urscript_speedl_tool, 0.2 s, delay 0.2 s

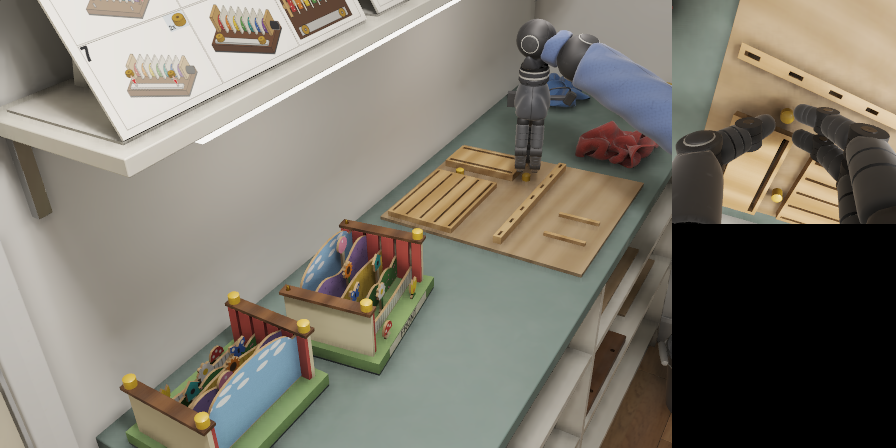R 361 720 1393, 0 100 0, -26 0 -97, 18, tips 0 -21 176, 15 20 178, -15 20 178. Base. Camera 1595, -4 52 85, 100 7 0

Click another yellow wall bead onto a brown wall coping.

speedl(in_tool([-0.006, 0.000, 0.033, -0.04, -0.01, 0.04]), a=5)
rq_move(240)
set_thumb([0.000, 0.034, -0.013])
set_index([0.000, -0.021, -0.007])
set_middle([0.000, -0.025, -0.011])
set_base([0.000, 0.000, 0.00])
